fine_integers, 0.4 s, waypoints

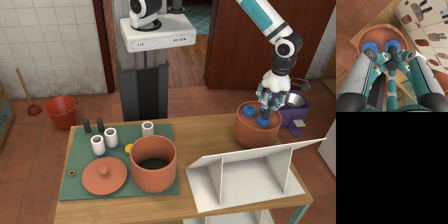R 598 362 234, 0 1 -100, -14 -99 -1, 18, tips 0 -18 145, 17 -5 146, 10 14 145, -10 13 146, -16 -5 145. Base. Camera 1265 -246 922, -71 21 -67, 28 96 1
59784,36192,23414,-31215,2235,-57,1817,0,-1754,14506,1716,-456,14571,956,1420,14540,-981,1338,14552,-1598,-524,14546,0,0,0

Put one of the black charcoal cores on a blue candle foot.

59901,36124,22953,-31202,2095,-154,2493,0,1239,12207,-2484,553,10768,-1411,-2003,10847,1516,-1962,10953,2378,751,10769,4,6,0
